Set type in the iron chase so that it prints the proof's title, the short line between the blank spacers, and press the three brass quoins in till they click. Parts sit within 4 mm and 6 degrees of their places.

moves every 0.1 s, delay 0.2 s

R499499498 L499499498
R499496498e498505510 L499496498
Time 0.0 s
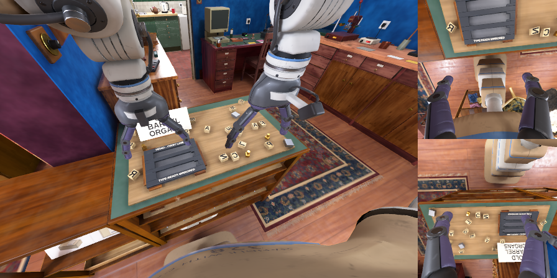C548 R529562306500600499404500471126t500426646i500574647e584485294 L469570304500600500596500529126t500575646i500426647e430493265 E483547

R499489499e497510523 L499489498e501492501
R500481499e496503523 L500482499e501486502
R500479499e496491512 L500480499e500484503
R499483498e497486504 L499483498e500487503
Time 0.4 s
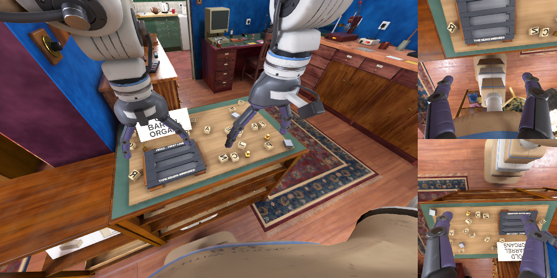C548 R529561306500600499404500471126t500426646i500574647e584489298 L469569304500600500596500529126t500575646i500426647e430494265 E483547

R499491498 L499490498
R499497498
hold
hold
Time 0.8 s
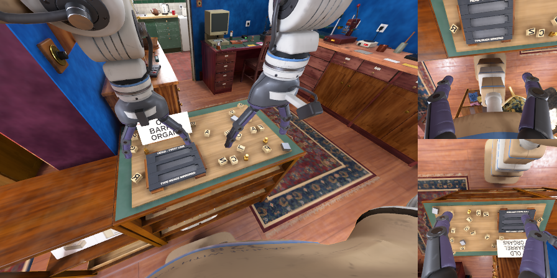C548 R529562306500600499404500471126t500426646i500574647e583491302 L469570305500600500596500529126t500575646i500426647e430494266 E483547

hold
hold
B500500505
L499499498 B499500514
B498500524
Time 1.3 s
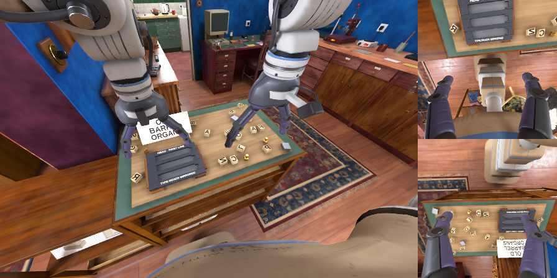C548 R529562306500600499404500471126t500426646i500574647e583491301 L469569305500600500596500529126t500575646i500426647e430494266 E483547

B497500535
B496500545
B495500555
B495500562
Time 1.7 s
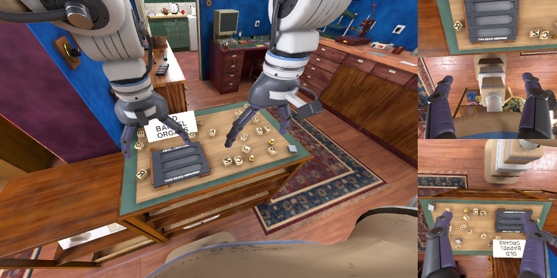C548 R529562306500600499404500471126t500426646i500574647e583491301 L468569305500600500596500529126t500575646i500426647e429494266 E483547

B495501569
B494501576
B494500580
B493500583
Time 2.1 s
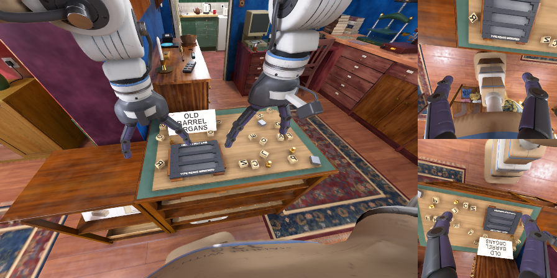C548 R529562306500600499404500471126t500426646i500574647e583491301 L468569305500600500596500529126t500575646i500426647e429494266 E483547

B493500585
B493500585
B493500584
B494500578
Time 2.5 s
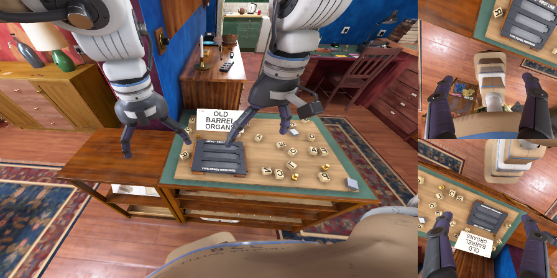C548 R529562306500600499404500471126t500426646i500574647e583491301 L469569305500600500596500529126t500575646i500426647e430494266 E483547

B494500575
B495500567
B495500560
B496500552
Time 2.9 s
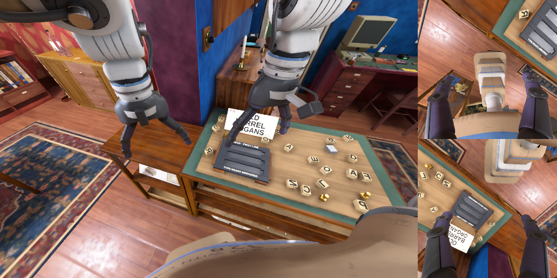C548 R529562306500600499404500471126t500426646i500574647e583491301 L469569305500600500596500529126t500575646i500426647e430494266 E483547

B496500544
B497500533
B498500522
B499500511
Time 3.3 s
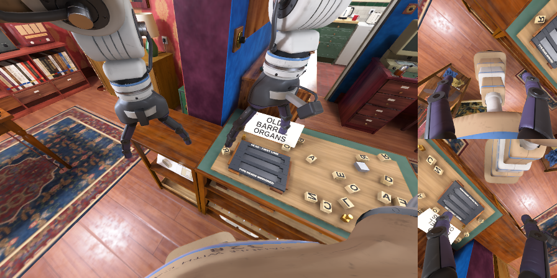C548 R529562306500600499404500471126t500426646i500574647e583491301 L469569305500600500596500529126t500575646i500426647e430494266 E483547

B500500507
B501498513
B502495525
B502492537
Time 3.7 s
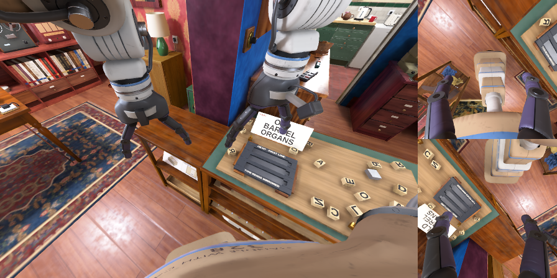C548 R529562306500600499404500471126t500426646i500574647e583491302 L469569305500600500596500529126t500575646i500426647e430494266 E483547

B503490548
B504489559
B504487566
B504486572
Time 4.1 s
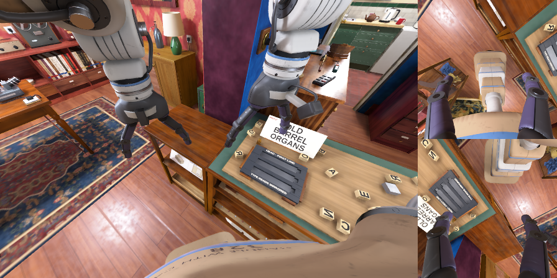C548 R529562306500600499404500471126t500426646i500574647e583491302 L469569305500600500596500529126t500575646i500426647e430494266 E483547

B505485579
B506484582
B505484580
B505485579
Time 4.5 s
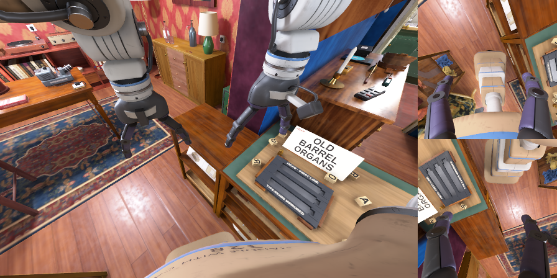C548 R529562306500600499404500471126t500426646i500574647e583491302 L469569305500600500596500529126t500575646i500426647e430494266 E483547

B505486575
B505487569
B504488562
B503489555
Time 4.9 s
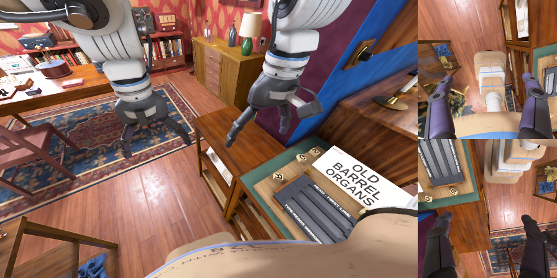C548 R529562306500600499404500471126t500426646i500574647e583491301 L468569305500600500596500529126t500575646i500426647e429494266 E483547

B502491543
B502494531
B501496519
hold
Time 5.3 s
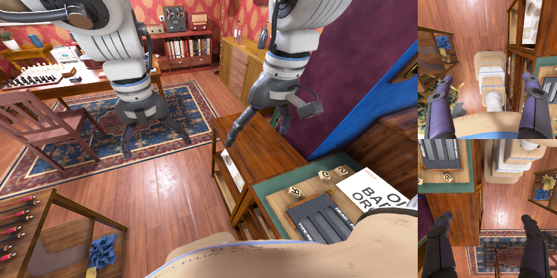C548 R529562306500600499404500471126t500426646i500574647e583491301 L469569305500600500596500529126t500575646i500426647e430494266 E483547

hold
hold
hold
hold
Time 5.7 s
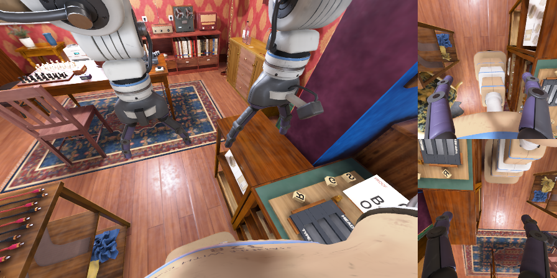C548 R529562306500600499404500471126t500426646i500574647e583491301 L469569305500600500596500529126t500575646i500426647e430494266 E483547

E496500
E477499
E446497
E412495
E387494
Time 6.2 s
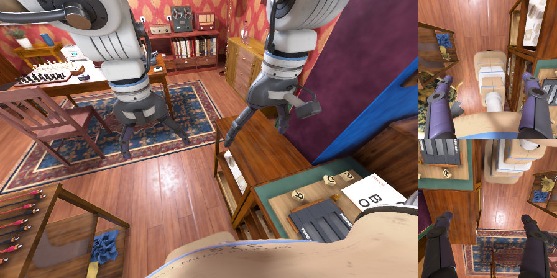C548 R528562307500600499405500469126t500426646i500574647e581491303 L467569304500600500595500531126t500575646i500426647e429494264 E482547

E379494
E389494
E417496
hold
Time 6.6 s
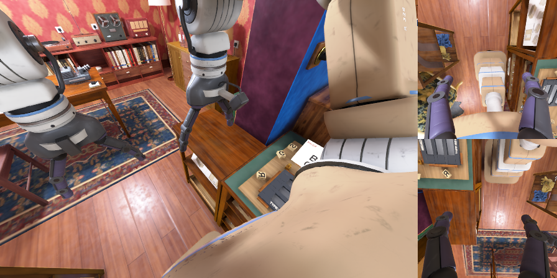C546 R495562311500600499425500434126t500426646i500574647e546491329 L440570285500600500575500566126t500575646i500426647e421494233 E459546

hold
hold
hold
hold
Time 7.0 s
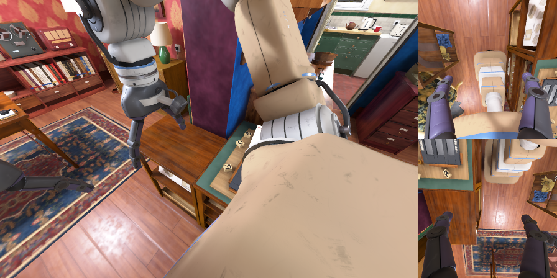C546 R472562306501600499446500416126t500426646i500574647e516492338 L427570266500600500554500584126t500575646i500426647e423494211 E442545

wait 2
R500504500t500510500i500490500
R500512502500502500500t500512500i500488500e500504504
R500525507500505500500t500511499i500489499e502506506
R500535511500507500500t500508499i500490499e502507508
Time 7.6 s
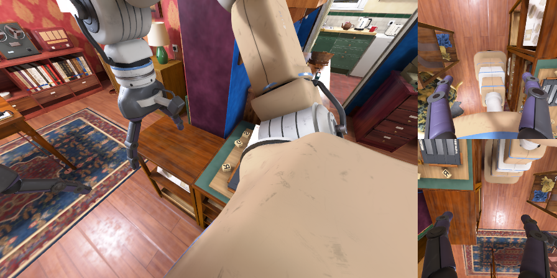C546 R471563307501600500446500416126t500428647i500571647e515492338 L426570265500600500553500585126t500575646i500426647e423495211 E442545

R502546517500512500500t500506500i500489500e501511511
R503551521500516501500t500505500i500488500e498520516
R506555525500521501500t500505500i500488500e498531522
R510554527500525501500t500507500i500488500e501536524
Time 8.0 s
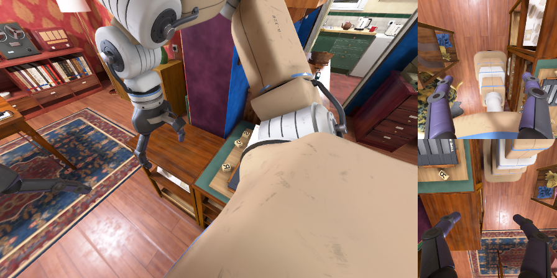C546 R471578312501600499438500422097t500442646i500555646e515495341 L426570265500600500553500585126t500575646i500426647e423495211 E442545

R514554529501528501500t500508500i500488500e505541525
R516554530501529501500t500508500i500488500
R520555531501531500500t500508500i500488500
R523552531501532500500t500508500i500490500
